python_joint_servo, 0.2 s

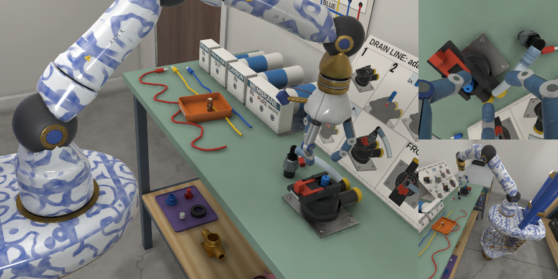R joints -5 41 -39 79 27 70 -58, 564 -171 127, -1 1 -100, 93 36 0, 49, tips 0 -33 147, 28 16 146, -28 16 147. Torso joints 463. Base. Camera -20 -788 674, 39 74 -54, 89 -45 3
arm.servo_j([-0.093, 0.711, -0.689, 1.377, 0.465, 1.227, -1.010])
arm.gripper.move(0.049)
arm.move_thumb(0.000, -0.033, 0.147)
arm.move_index(0.028, 0.016, 0.146)
arm.move_middle(-0.028, 0.016, 0.147)
torso.move(0.463)
base.move(0.000, 0.000, 0.000)

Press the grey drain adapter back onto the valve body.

arm.servo_j([-0.131, 0.687, -0.647, 1.407, 0.436, 1.207, -1.104])
arm.move_thumb(0.000, -0.032, 0.147)
arm.move_middle(-0.028, 0.016, 0.146)
